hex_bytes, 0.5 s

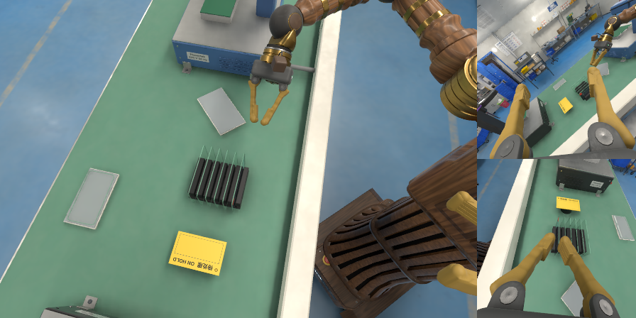R 49 546 360, -25 59 -77, -94 5 35, 8. L 252 329 57, -83 7 56, 55 33 77, 100. Camera 769, 0 91 42, 100 0 0

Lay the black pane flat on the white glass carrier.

6458F7B4A89C5AC6B7E91800800800800800800000
